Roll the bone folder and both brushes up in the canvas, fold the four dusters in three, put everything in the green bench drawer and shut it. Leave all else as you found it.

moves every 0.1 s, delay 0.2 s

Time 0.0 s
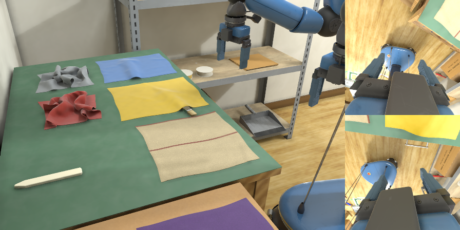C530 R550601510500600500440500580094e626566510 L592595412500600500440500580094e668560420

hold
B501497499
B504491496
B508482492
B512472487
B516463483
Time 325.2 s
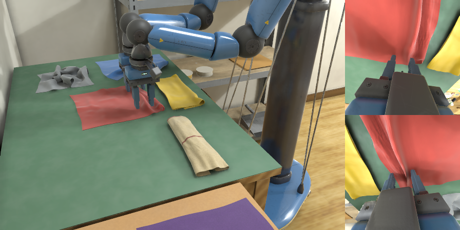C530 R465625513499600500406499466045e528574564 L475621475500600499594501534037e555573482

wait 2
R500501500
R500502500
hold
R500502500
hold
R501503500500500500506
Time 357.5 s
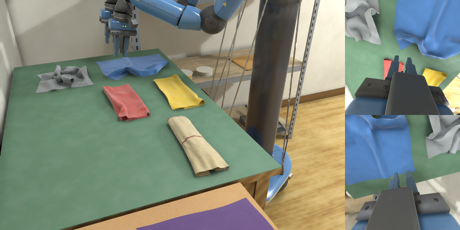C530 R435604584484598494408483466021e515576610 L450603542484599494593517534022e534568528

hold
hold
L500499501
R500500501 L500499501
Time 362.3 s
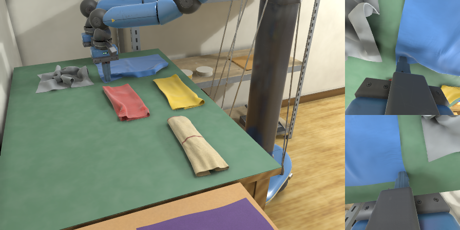C530 R417627587500600500406500466000e494565606 L436627539500600500595500533000e513550527

R495502498 L495502493500510500500
R496502499 L497502494499508500500
L499502497
L500502499500501500500
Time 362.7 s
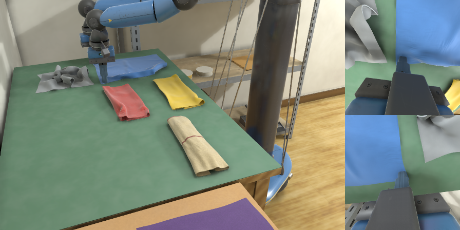C530 R415627586500600500406500466000e492564605 L434627536500600500598500520000e510547526

hold
hold
R502490500500501500510 L502490500500495500510
R505479501499502501509 L504479501500490500509
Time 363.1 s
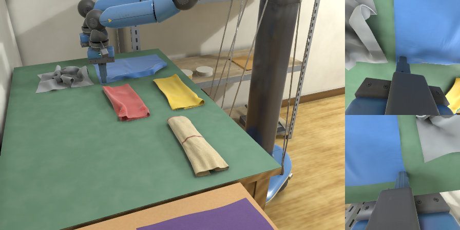C530 R414627586500600500406500466000e492564605 L433627536500600500599500516000e510547526

R508478502 L507479503500489501500
R513485503500501501513 L512485504499491501513
R521491505500501501500 L519491506499495501500
R529495506500501501509 L525495509500499501511
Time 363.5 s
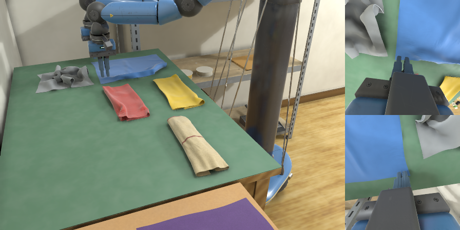C530 R416621586499600499405499468003e495566606 L435621536499600500596501527010e514552526

R536497507 L533497512500500501500
R542498508500500500516 L539498514500500501511
R547498510499500501500 L542498515
R547498510499500501506 L542498516499500500506
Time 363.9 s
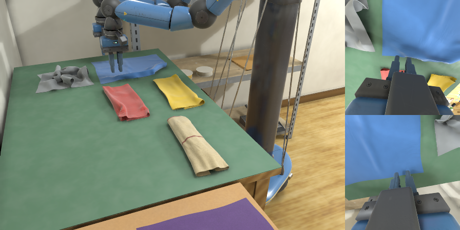C530 R428618589497600499405497469018e506572609 L445618540497600499595503531019e526562526

R544499510 L540499515
R539500509 L536500513500500500500
R531503508 L529503511
R524506507501500499500 L523507508501500499500
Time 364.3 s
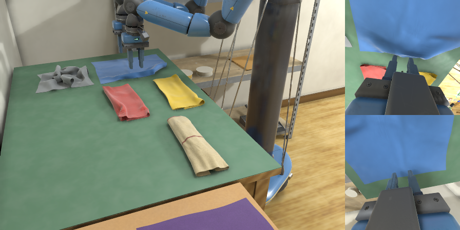C530 R450617593496600498405495469030e525579614 L466617547496600498595504531030e542572527

R516511506501500498500 L516511505501500498500
R510515504501500497503 L511514504501500497503
R505515502 L505514502
R501512500 L501512500
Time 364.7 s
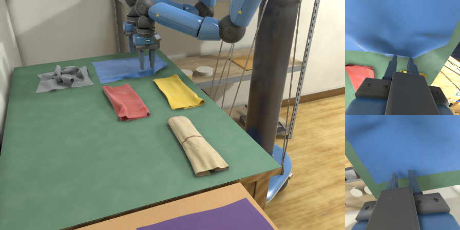C530 R459619596497600499405497469030e536580616 L474619549497600499595503531030e551575526

R500510499 L500511500
R500509500500500499500 L500509500500500499497
L500505500
R500501500
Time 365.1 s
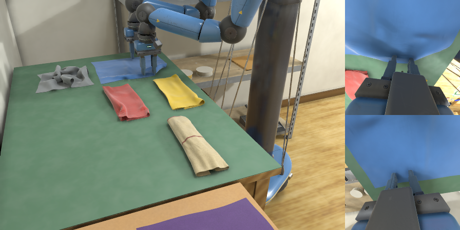C530 R460625596499600500405499469033e537581617 L476625550499600500595501531033e552576526

L500500500500500500496
L500500500500500500508
L500500500500500501503
hold
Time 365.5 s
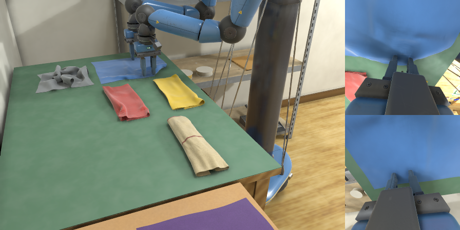C530 R461626596500600499405500469033e537581617 L476627550500600500595500531029e551576526

L501500500500500500500
hold
L500500500
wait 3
L500500499
hold
hold
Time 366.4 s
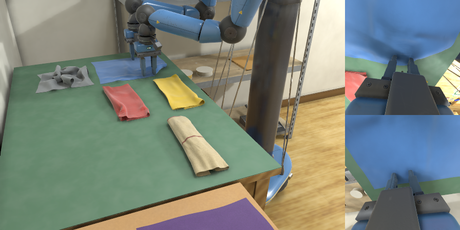C530 R461626596500600499405500469033e537581617 L476627550499600500595501531032e552576526

hold
R500500500
R500501500 L500501500
L500502500
L500502500
R500501500
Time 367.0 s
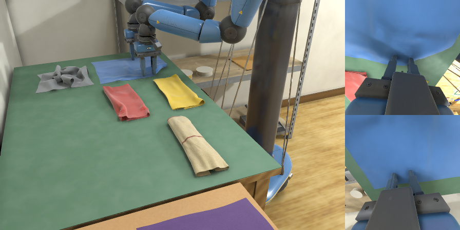C530 R461627596500600499405500469033e537581617 L475627550499600500595501531032e552576526

hold
R500501500500500500497 L500502499
L501502497
L502501495
L502501494
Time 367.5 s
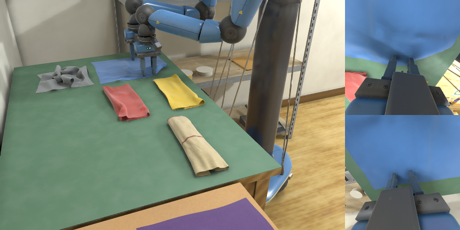C530 R461627596500600500405499469032e537581617 L476627550499600500595501531033e552576526

L502502494
L502502494
L502502493
R500501500500500500503 L502502493
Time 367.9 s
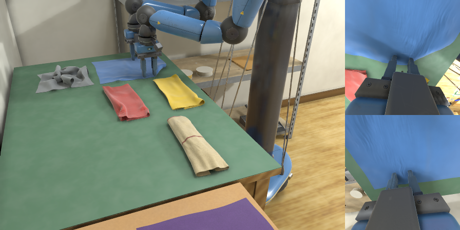C530 R461627596500600500405500469030e537581617 L476627548499600500595501531032e553576525

L502502495
hold
R500501500500500500497 L501502498
hold
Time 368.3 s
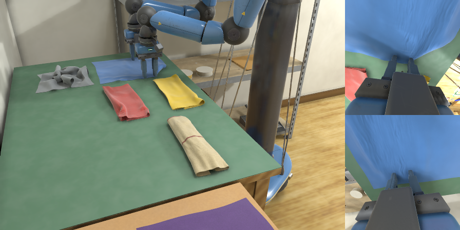C530 R461627596500600500405500469033e537581617 L477627546499600500595501531032e554577524

hold
R500501500500500500508
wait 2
L500502499499500500497
hold
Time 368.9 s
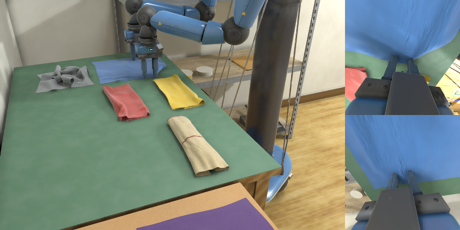C530 R461627596500600499405500469030e537581617 L477627546499600500595501531032e554577524

R500502501 L501503499
L501503499500501500508
hold
hold
R500503500500500500495 L500504499
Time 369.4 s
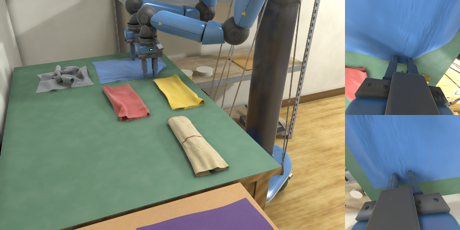C530 R461627596500600499405499469031e537581617 L477627546499600500595501531029e554577524

R500503500500500501500 L500503499499500499497
L501503499499500499493
R500502501501499500490
R499502500 L500503499499500499500
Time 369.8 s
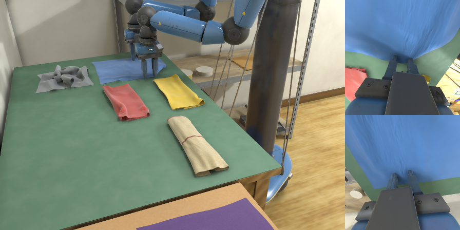C530 R461627596499600499405499469031e537581617 L477627546500600500595500531030e553576524

R499502500500500500500 L500504499500500498490
R499502500500500499497 L500504499500501499493
R499503500 L500503499500501499500
R499503500500500499497 L500503499500500499497
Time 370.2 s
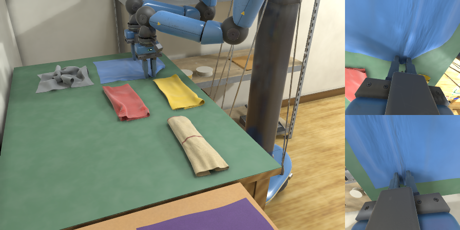C530 R461627596499600500405499469021e537581617 L477627546501600500595499531021e553576525

L500504499
R500502501500500499496 L501504499500500498497
hold
R499503500500500500494 L501504499499500499494
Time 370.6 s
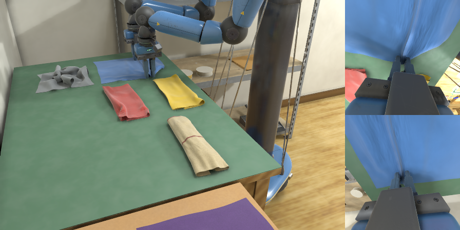C530 R461627596500600500405501469015e536580616 L477627546502600501595498531015e552576524

R499503500500500500494 L501504499499500500494
hold
R500503501500500500500
hold
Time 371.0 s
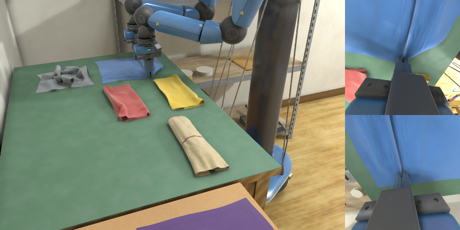C530 R461627596500600500405501469003e536580616 L477627545503600501595497531004e552576525

hold
R498494500500500501500 L499495499499500502500
R497486499499500503500 L497487498498500504500
R496480499498500504500 L496481498498500505495
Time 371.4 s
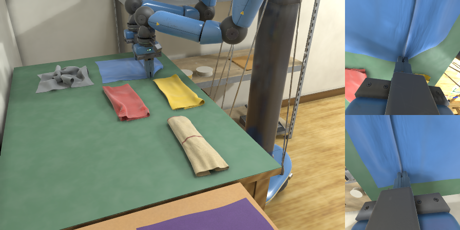C530 R461627596500600500405500469003e537581617 L477627545502600501595497531004e552576525

R496479499498500504500 L497480499498500505500
R496479499499501504500 L497480499498500505500
R496480499499501505500 L497480499498500505500
R496480499498500506500 L496480498498500505500
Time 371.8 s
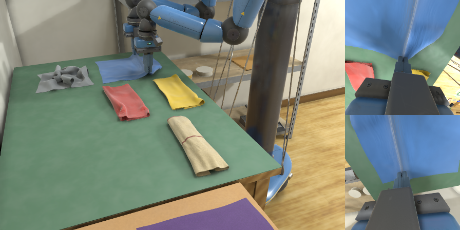C530 R459621596496600498405496469003e537581617 L475621545497600499595504531003e553576525

R497480499498500506500 L496480498498500506500
R497480499498500506500 L497480498498500506500
R497480499498500506500 L497480498497500506500
R497480500498500506500 L497480499497500506500
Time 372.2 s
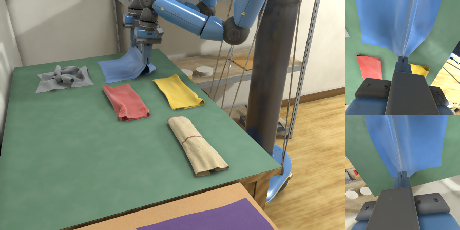C530 R457611595487599496406486470003e538581617 L474611544487599496594513530003e554577525

R497481500498500505500 L497481499498500506500
R498488500499500503500 L498489499
L500497499
R499500500
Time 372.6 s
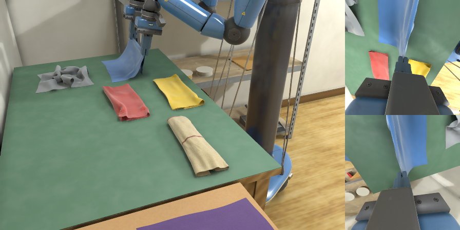C530 R456602595478597493407477470003e538581617 L472602544478597493593523530003e555577525

hold
hold
hold
hold
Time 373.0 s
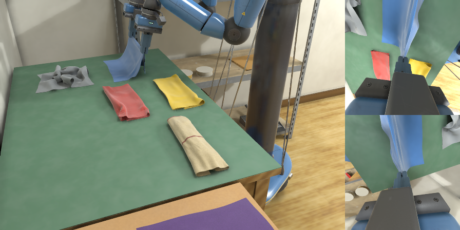C530 R456601595477597492408476470003e538581617 L472601544478597493592524530003e555577525

hold
hold
hold
hold
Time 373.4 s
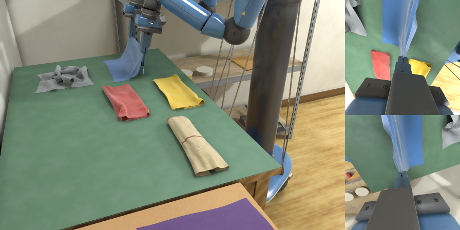C530 R456601595477597492408476470003e538581617 L472601544478597493592524530003e555577525

hold
hold
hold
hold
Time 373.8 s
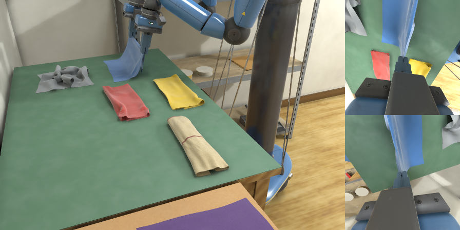C530 R456601595477597492408476470003e538581617 L472601544478597493592524530003e555577525

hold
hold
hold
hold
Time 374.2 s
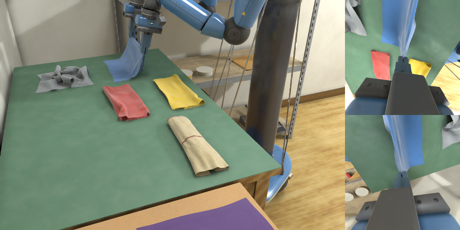C530 R456601595477597492408476470003e538581617 L472601544478597493592524530003e555577525

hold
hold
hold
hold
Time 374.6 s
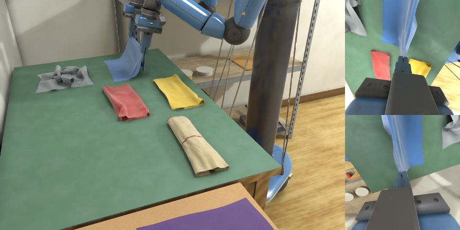C530 R456601595477597492408476470003e538581617 L472601544478597493592524530003e555577525

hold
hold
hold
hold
